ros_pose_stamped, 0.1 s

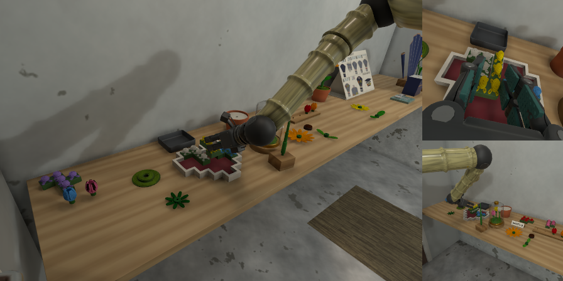R 797 -194 115, 83 -9 -55, -12 -99 -1, 35. Base. Camera 261 361 555, 62 -62 -49, -69 -72 3
pose: {position: {x: 0.7971, y: -0.1936, z: 0.1153}, orientation: {x: 0.878, y: -0.056, z: 0.475, w: 0.023}}
gripper: {position: 0.0354}
base: {forward: 0.0000, left: 0.0000, turn_left: 0.000}

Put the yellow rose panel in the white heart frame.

pose: {position: {x: 0.7947, y: -0.1955, z: 0.1110}, orientation: {x: 0.878, y: -0.056, z: 0.474, w: 0.023}}
gripper: {position: 0.0338}
